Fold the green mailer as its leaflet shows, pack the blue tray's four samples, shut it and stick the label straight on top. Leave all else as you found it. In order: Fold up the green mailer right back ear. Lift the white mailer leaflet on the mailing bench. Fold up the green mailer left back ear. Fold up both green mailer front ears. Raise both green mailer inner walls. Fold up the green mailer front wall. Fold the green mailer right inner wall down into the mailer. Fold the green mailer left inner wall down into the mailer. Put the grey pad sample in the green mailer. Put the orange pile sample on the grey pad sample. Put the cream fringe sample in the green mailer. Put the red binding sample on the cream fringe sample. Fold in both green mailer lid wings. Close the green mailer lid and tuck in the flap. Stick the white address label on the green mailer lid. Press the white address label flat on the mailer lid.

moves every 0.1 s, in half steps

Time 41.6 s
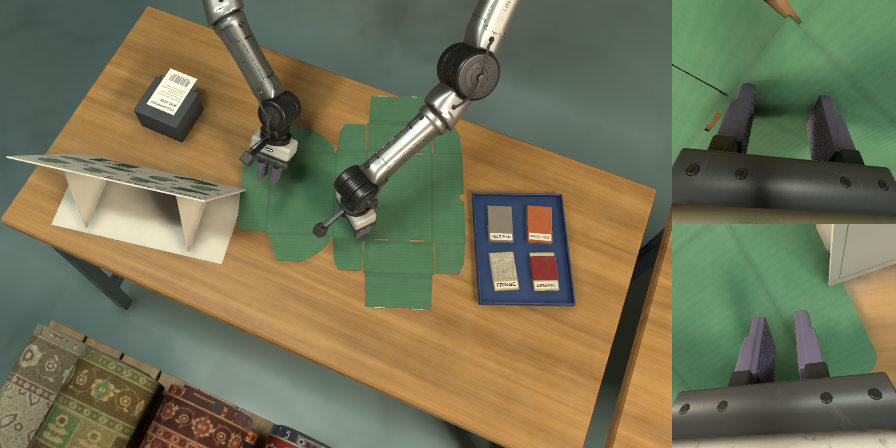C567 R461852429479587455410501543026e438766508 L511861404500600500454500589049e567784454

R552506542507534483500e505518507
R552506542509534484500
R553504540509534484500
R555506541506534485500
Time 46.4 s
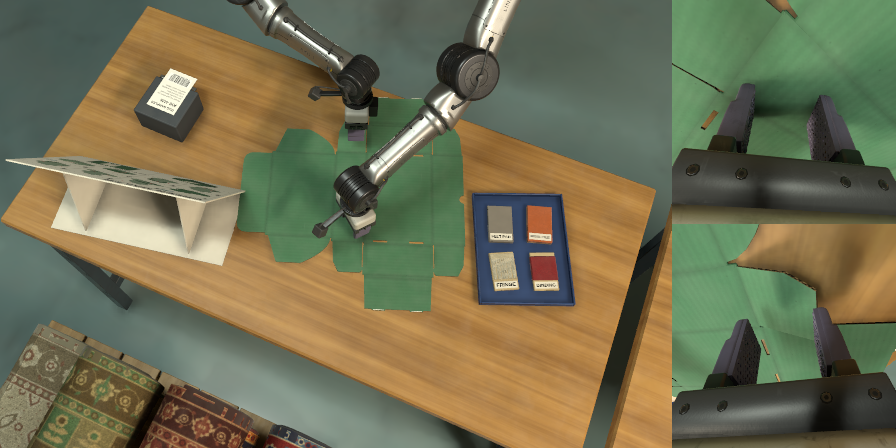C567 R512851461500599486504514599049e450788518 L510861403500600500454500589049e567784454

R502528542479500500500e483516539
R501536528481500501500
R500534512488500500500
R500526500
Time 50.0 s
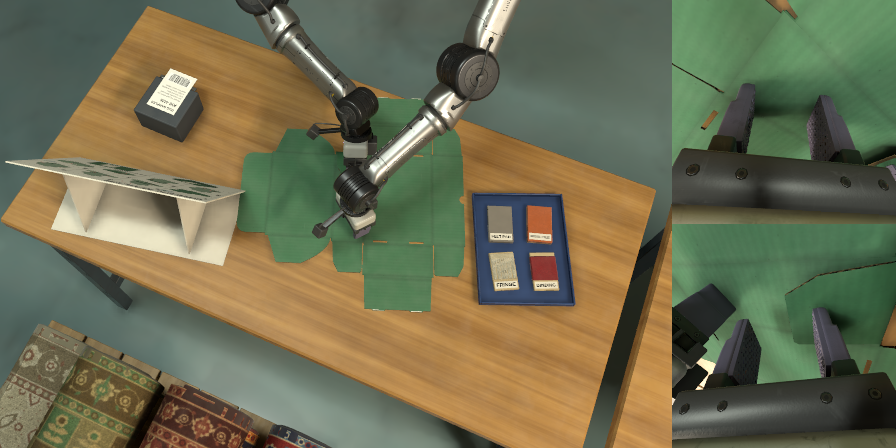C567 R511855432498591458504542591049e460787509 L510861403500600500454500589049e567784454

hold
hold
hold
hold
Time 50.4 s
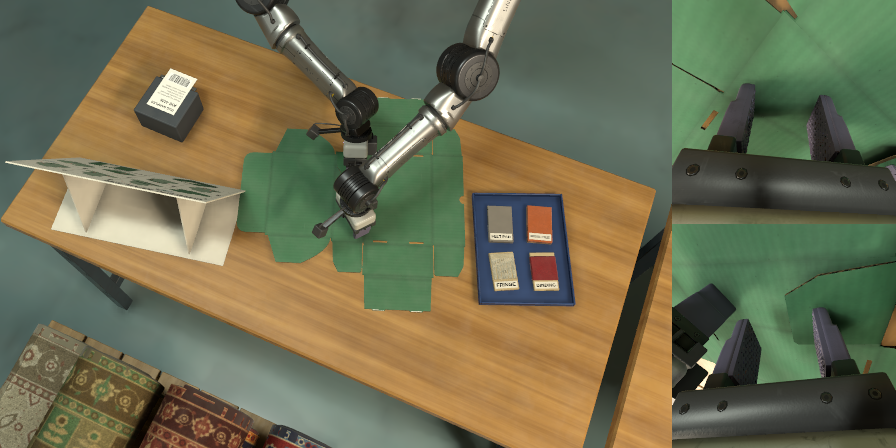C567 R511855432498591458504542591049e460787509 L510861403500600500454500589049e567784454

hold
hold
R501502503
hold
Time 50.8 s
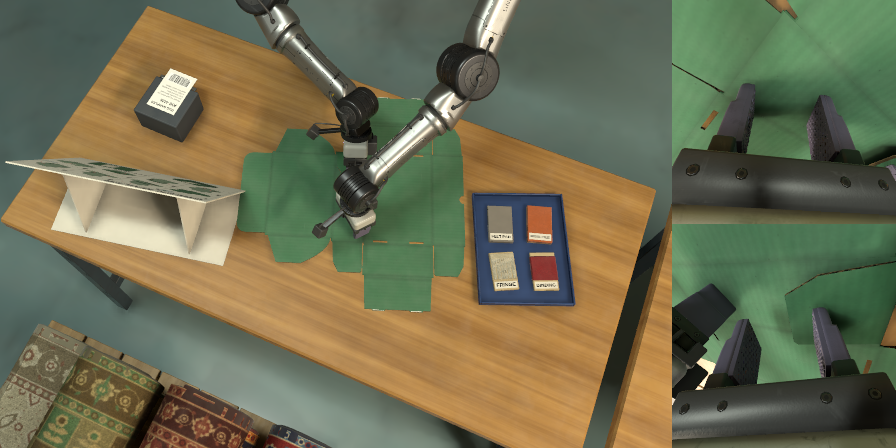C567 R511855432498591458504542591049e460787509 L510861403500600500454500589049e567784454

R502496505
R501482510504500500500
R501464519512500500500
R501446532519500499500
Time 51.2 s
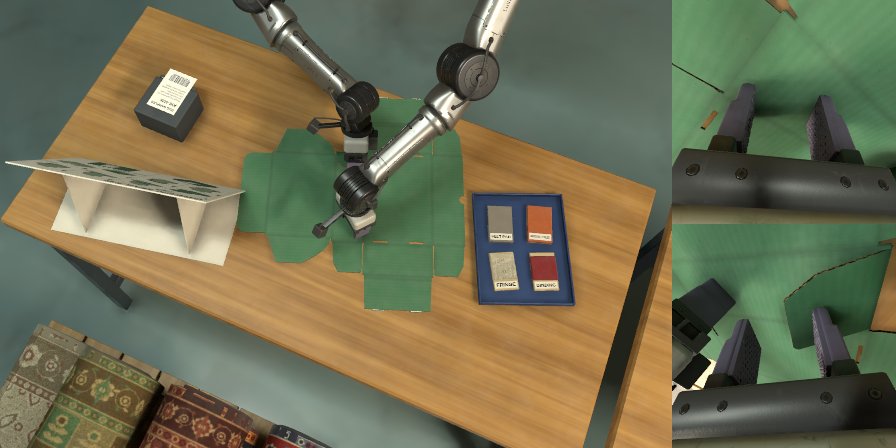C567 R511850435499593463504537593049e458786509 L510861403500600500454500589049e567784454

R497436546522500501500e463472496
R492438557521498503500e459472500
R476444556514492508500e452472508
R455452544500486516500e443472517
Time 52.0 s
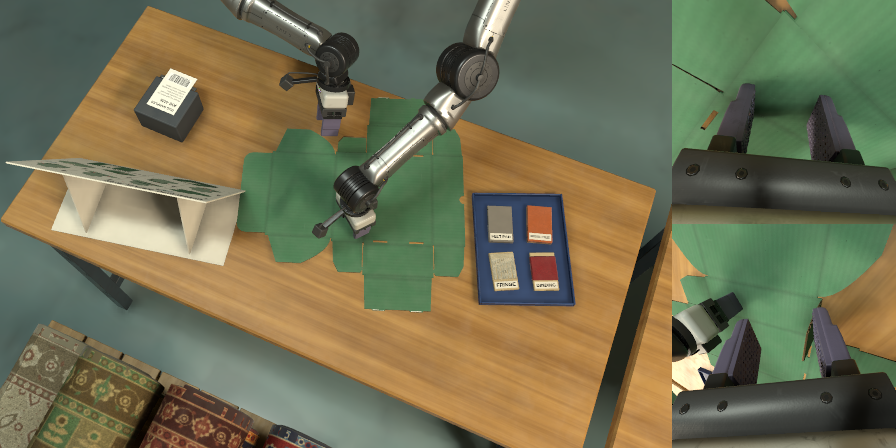C567 R493828450485591460479537591049e436773515 L510861403500600500454500589049e567784454

R427454521481478526500e438458534 L503480504
R430454519482478524500 L503458504
R432454511484476525500 L501444507500502500500
R434454500484476525500 L501442523500510500500
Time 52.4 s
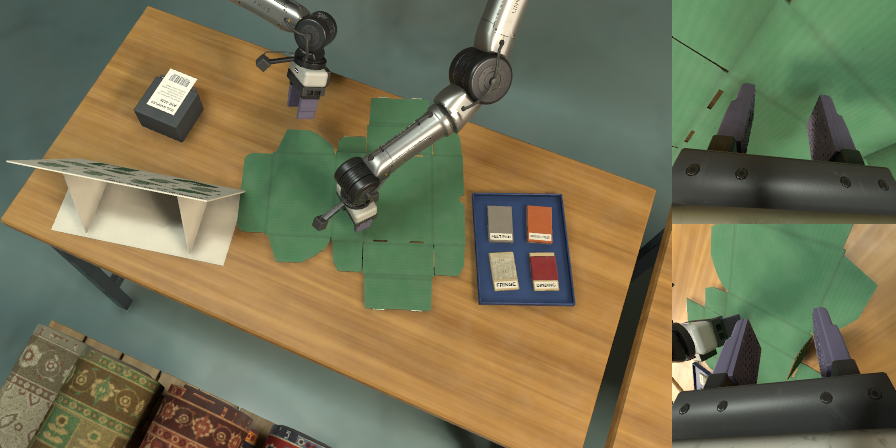C567 R478818453478581446457542580049e424764523 L511852405500600500455500589050e573785452

R440452485485478528500 L498448549500518500500
R447454471487478527500e474454506 L499454577500526500500
R454454454489478528500e481450492 L499458593502534501500
R457452440489478528500 L498460599502536501500
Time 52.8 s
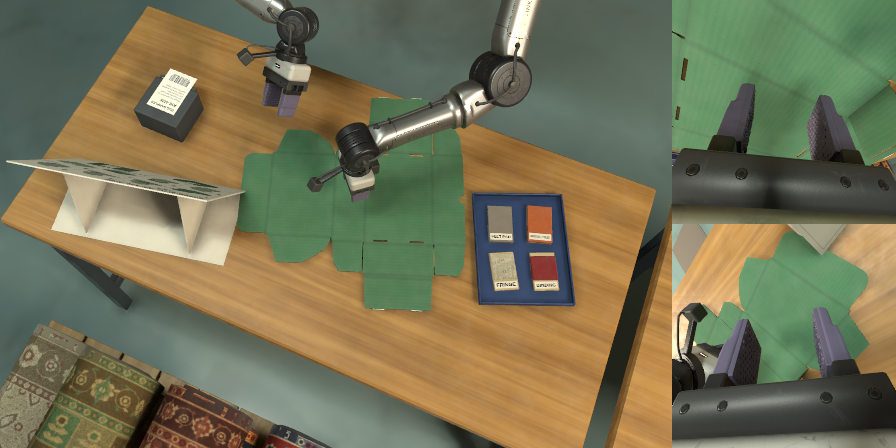C567 R468808446472570435437538568049e418755525 L510843421499600500474500597050e584790453

R462452431491478529500 L498464599500536500500
R465452426491476529500e502462476 L499472598501532498500
R466454424491476529500e504458472 L500486591503528499500
R465452422490478531500e505460473 L500498587502522501500
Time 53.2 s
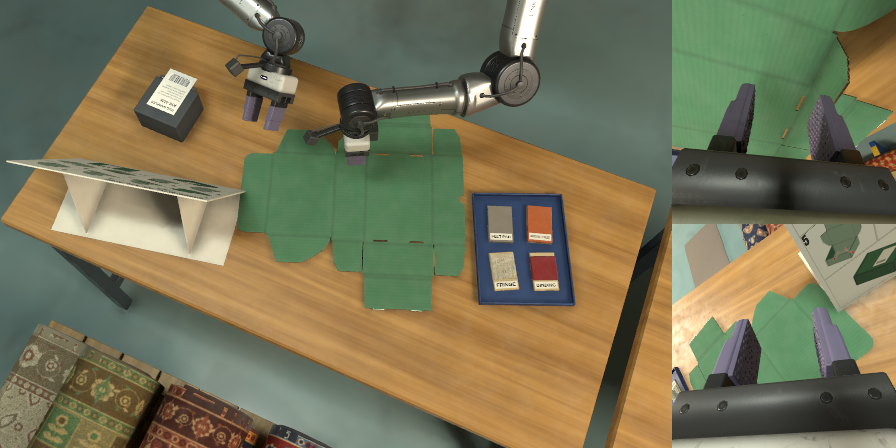C567 R460798430470560425420527553049e418747520 L510838440499600500495500600050e590794456

R467450423490478531500e507462474 L500510580500518500500
R468452425491478529500e509466475 L500520566501516498500
R466452424491478529500e508466477 L498532545503512499487
R468452425491478529500e511468476 L499546518
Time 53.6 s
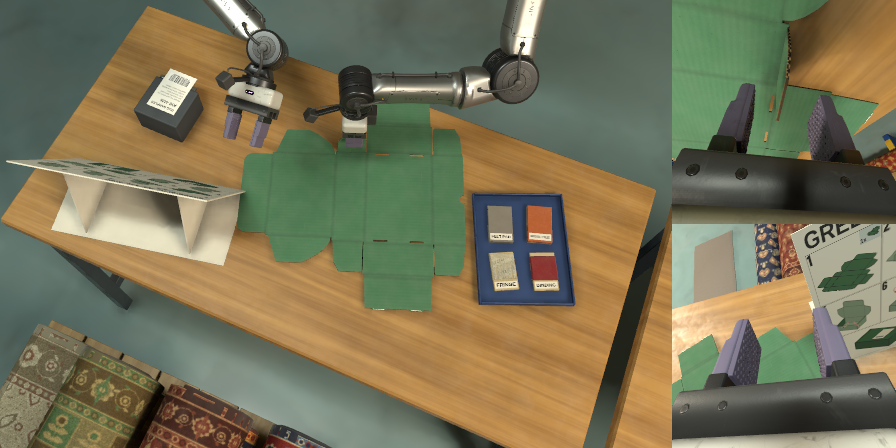C567 R453788415471548417408511538049e420739515 L510843452500600500505500600050e592797461

R471456432492478527500e509468480 L500558500500500500474
R480466448494484519500 L500558496
R485480469496490511500 L501552498
R494490485497496505500 L502538501
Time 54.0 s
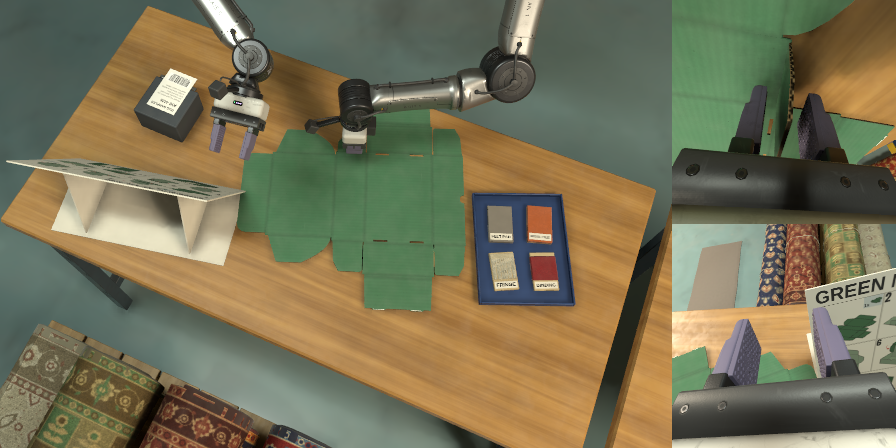C567 R449782405474541412404500528049e422734511 L510854452500600500505500600027e591800463

L500524500
R502500501 L498510499
hold
hold
L500500500500500500476
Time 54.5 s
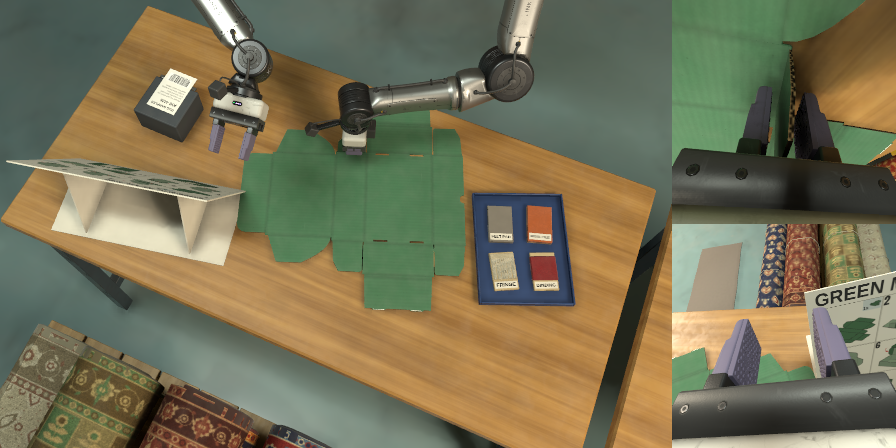C567 R449782405474540412404500528049e422735511 L510856452500600500505500600024e591800464

L501502498
hold
hold
hold
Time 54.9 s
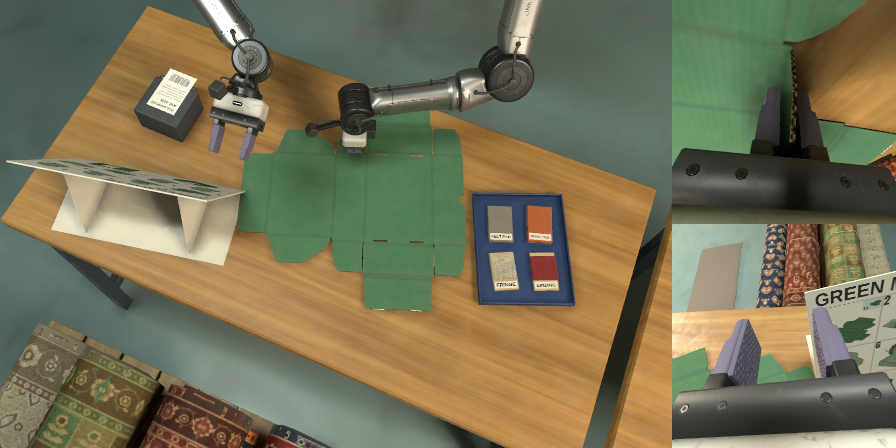C567 R449782405474541412404500529049e422735511 L510857451500600500505500600006e591800464

hold
hold
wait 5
R499500497
hold
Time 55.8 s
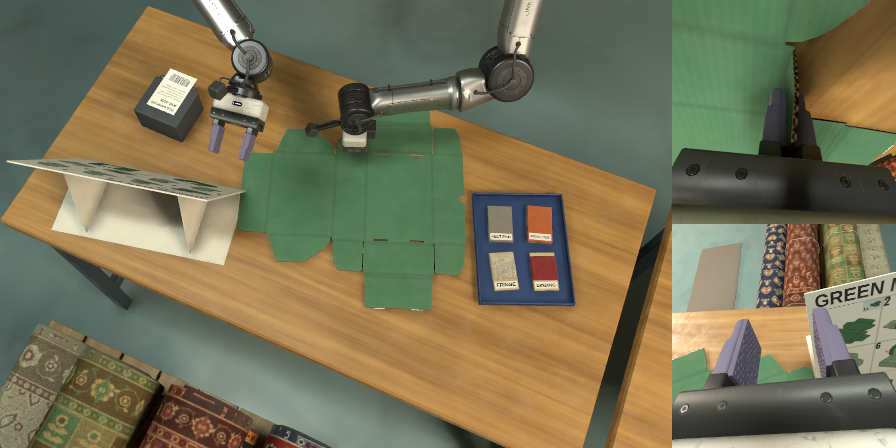C567 R449782405474540412404500529049e422735511 L510857451500600500505500600003e591800464

hold
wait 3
R500498500 L503500499 B500498500
L505500498 B500497500
L508500498 B500496501
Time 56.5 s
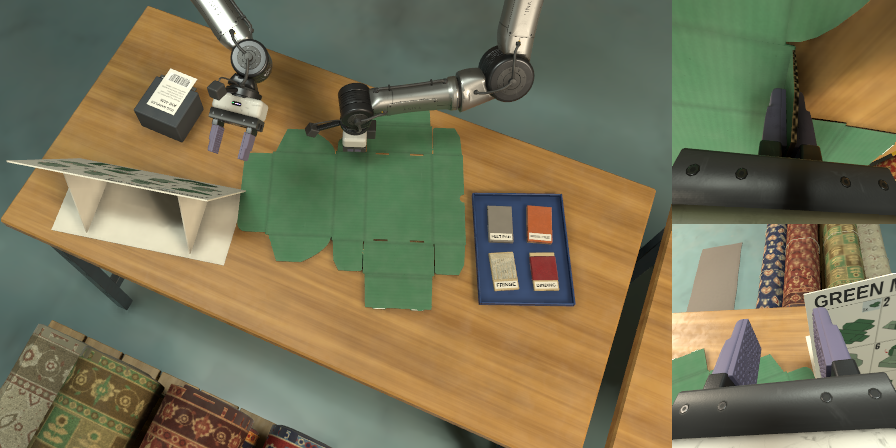C567 R449782405474541412404500529049e421734511 L510857451500600500505500600003e591800464

L508500498 B500495501
L512500495500502500500 B500494501
L512500495 B500493501
L513500493 B501492501
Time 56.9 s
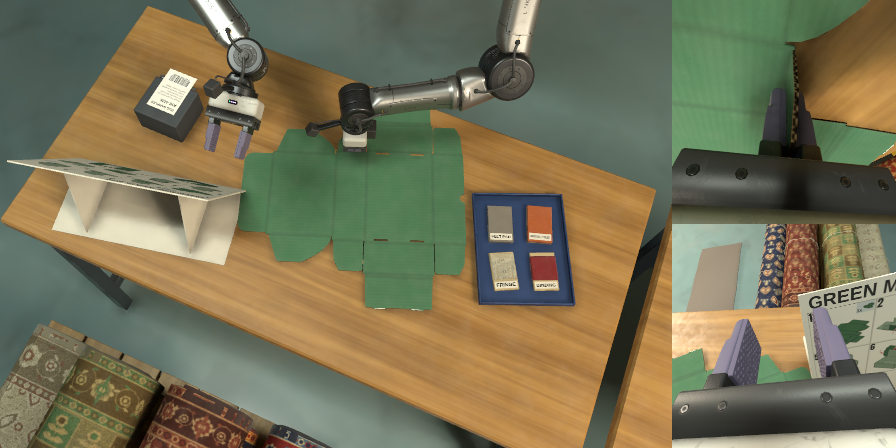C567 R447782406474541412404500528049e419734512 L511857451500600500505500600003e591800465

L515500494 B501491501
L515500493 B500490501
L517500493e515492493 B500489502
L518500492 B500489502
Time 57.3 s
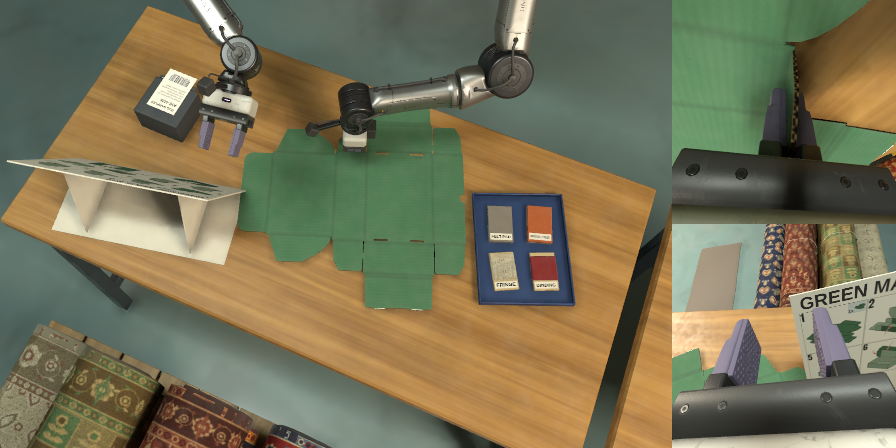C567 R444782407475541412404500528049e416734513 L510857452500600500505500600003e590800466

L520500488 B500488502
L521500491 B501487501
L524500490500502500500 B501486502
L523500487 B500485502
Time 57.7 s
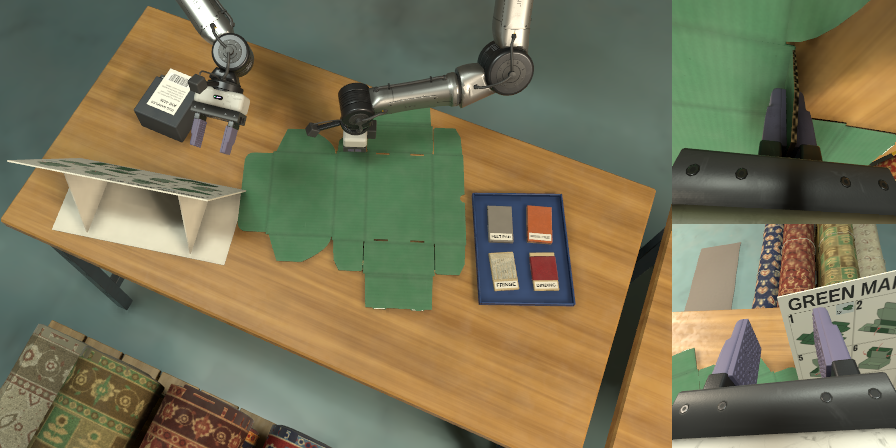C567 R440782408475540412404500527049e411734514 L511856451500600500505500600003e590798467

L525500488 B500485502
L526500489 B501484502
L526500489 B501484502
L527500488 B500483502
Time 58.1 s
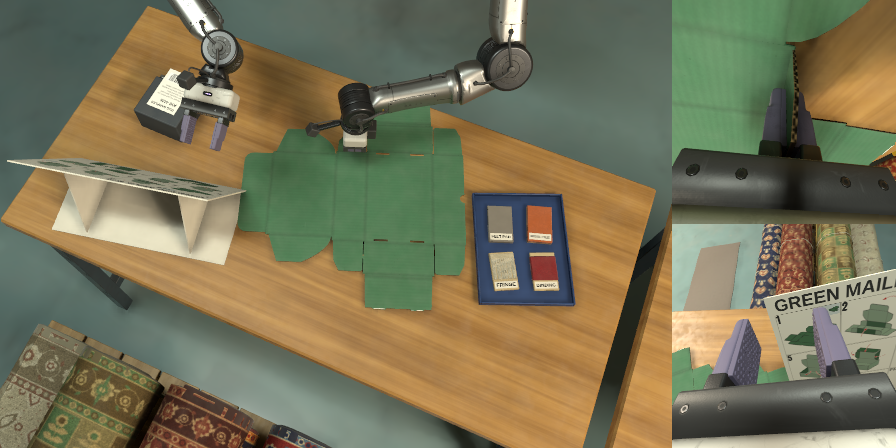C567 R435782410476540412404500527049e405734516 L511856451500600500505500600003e590798470

L527500488 B500483502
L527500488500502500500 B501483503
L528500486 B501483503
R501500498 L529500484 B500482502
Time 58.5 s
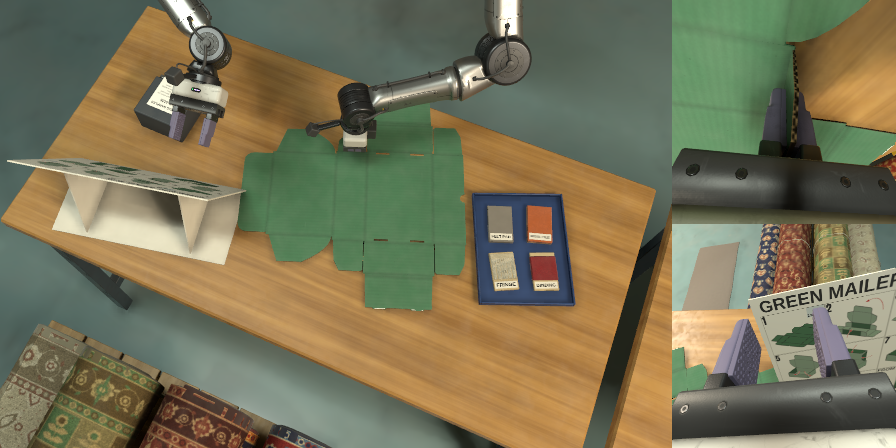C567 R429782412476540412403500526049e399734518 L511857451499600500505500600003e589796472

L528500486 B500482502
L528500486 B500482502
L529500484500502500500 B500482503
L529500484 B501482503
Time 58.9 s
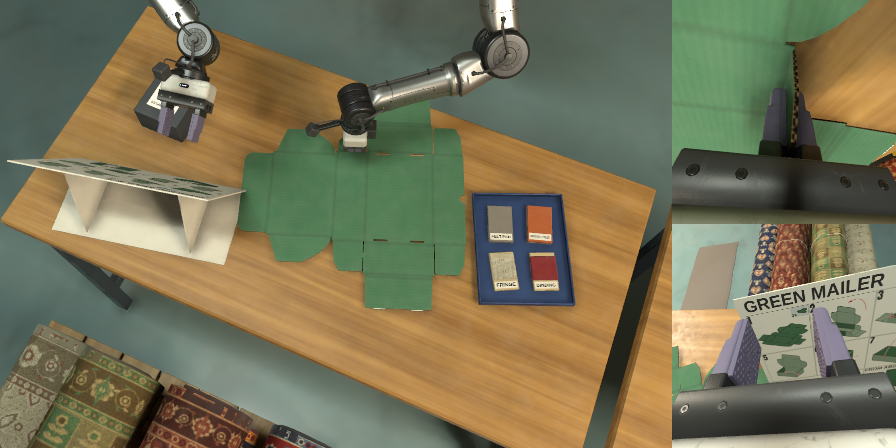C567 R423782415477541412403500525049e393734521 L511857451499600500505500600003e588795475

L530500487 B501482503
L528500486 B500482502
L528500486500500500500 B500482502
L527500488 B500483502
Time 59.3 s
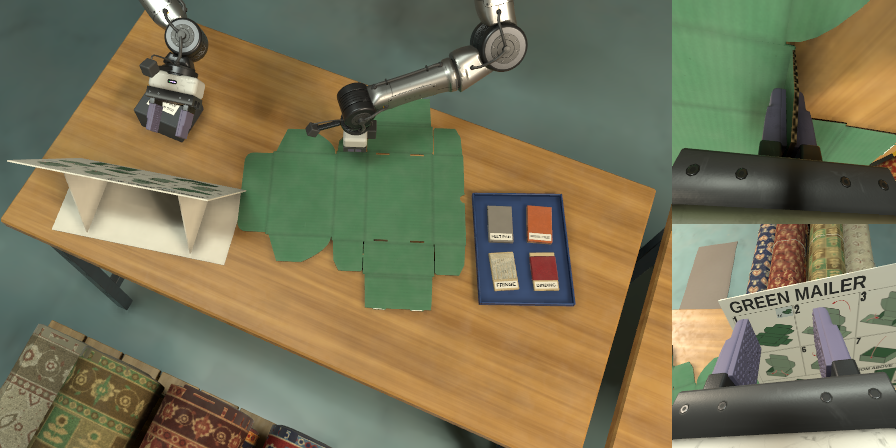C567 R418782417478541411403500525049e386734522 L511857451499600500505500600003e586793478

L527500485 B500483502
L527500488500502500500 B500483502
L526500487 B500484502
L525500488 B500485502
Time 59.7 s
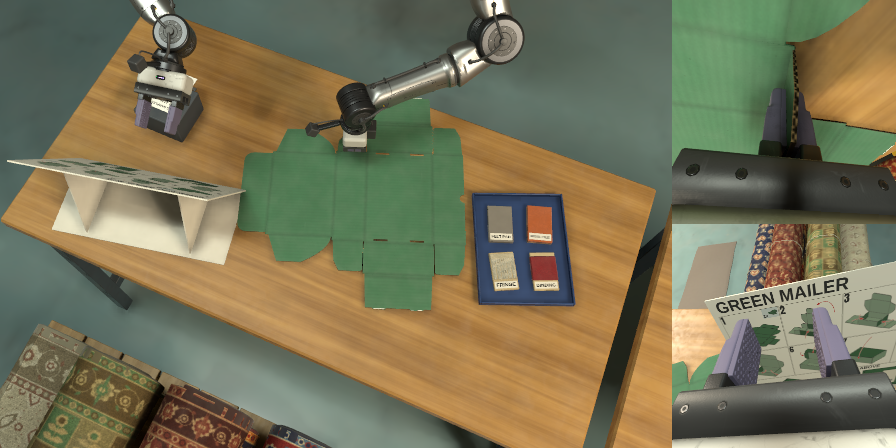C567 R413782419478540411403500524049e380734525 L511857451499600500505500600003e585791481

L526500487 B500485502
L523500487 B500485502
L522500489 B500486502
L520500488 B500487502
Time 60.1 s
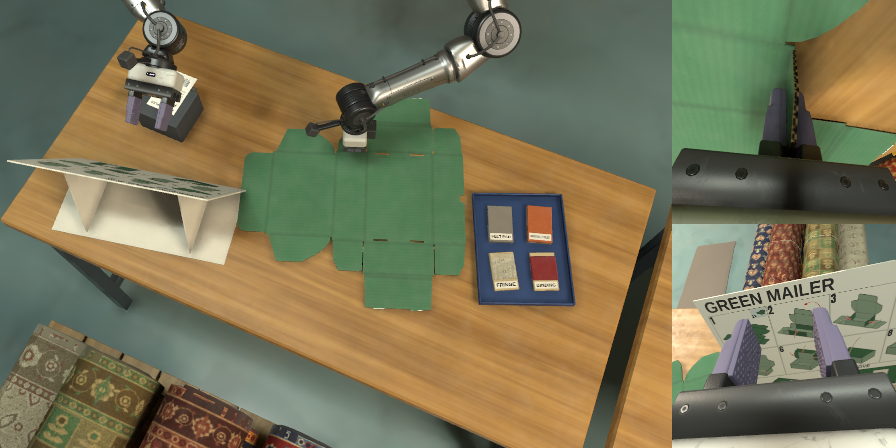C567 R407782421479541411403500524049e375734526 L510857451500600500505500600003e583790484

L519500490500502500500 B500488502
L517500489 B500489502
L516500491 B500490502
L516500491 B500490501
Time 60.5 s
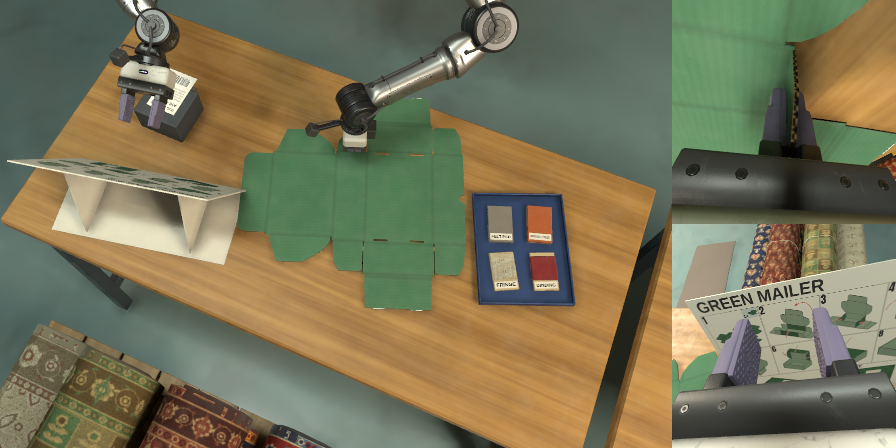C567 R404782423479541411403500523049e371734527 L511857451499600500505500600003e582789486

L515500493 B500491501
L513500493 B499492501
L510500494 B499493501
L509500496 B500494501
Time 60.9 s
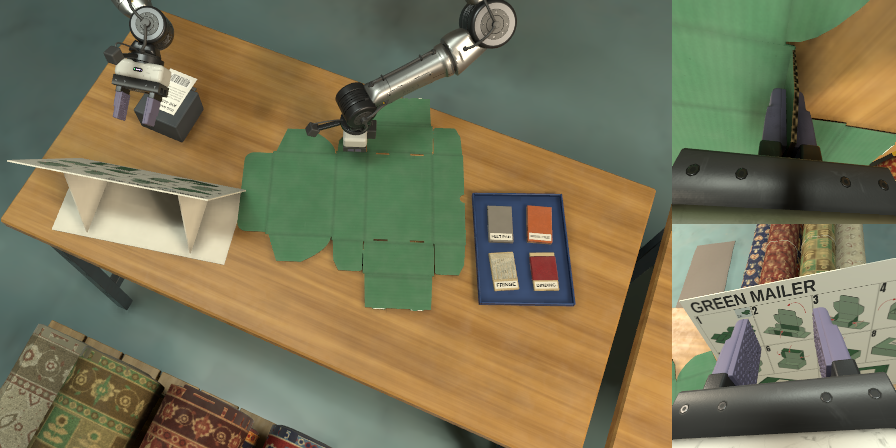C567 R401782424479541411403500523049e368734529 L511857452499600500505500600003e580788488

L506500497 B501496501
L505500496 B500497500
L505500496 B500497500
hold
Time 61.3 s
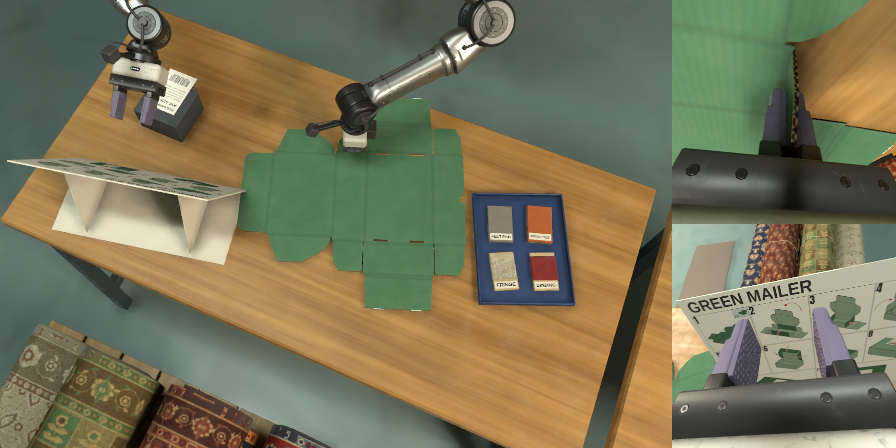C567 R400782425479541411403500523049e367734529 L511857451500600500505500600003e580787488

hold
hold
hold
hold
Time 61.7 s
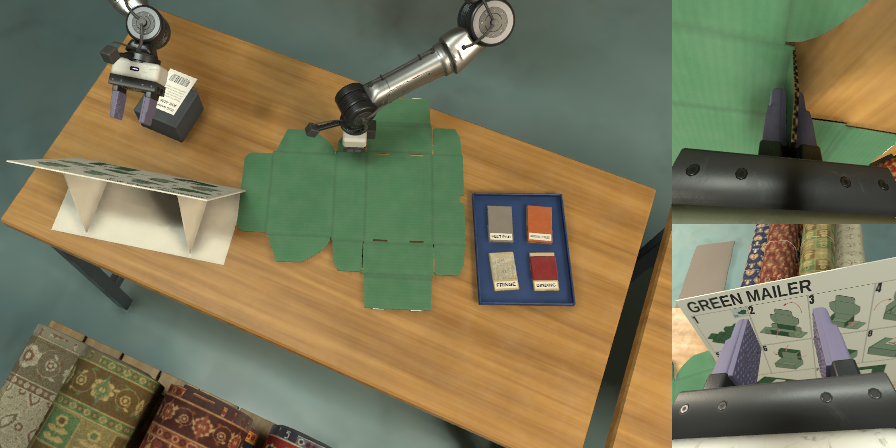C567 R400782424479541411403500523049e366734529 L510857451500600500505500600003e580787489

R498502487 L498500499
R492506473 L496500500
R487510452 L494500499
R483512436 L491500500
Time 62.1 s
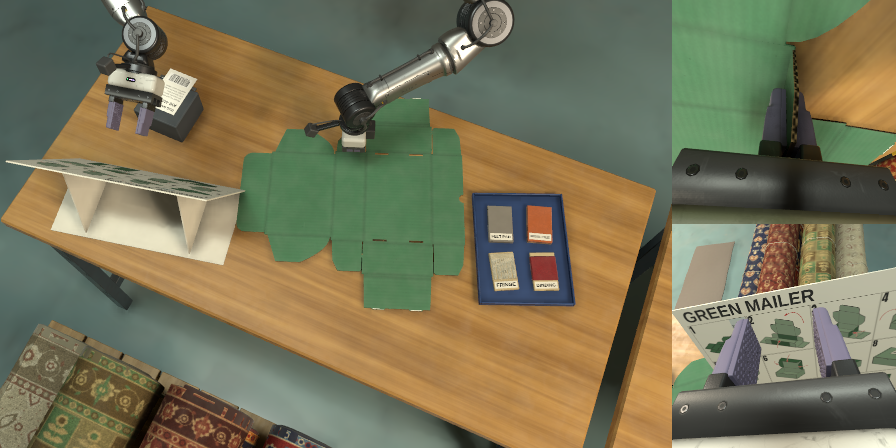C567 R398783417479541411403501523049e369736526 L510857451500600500505500600003e579787488

R481514426e549508456 L492500498
R480516423e555508457 L494500499
R480516423e562512457
R480518428502498501500e568518455
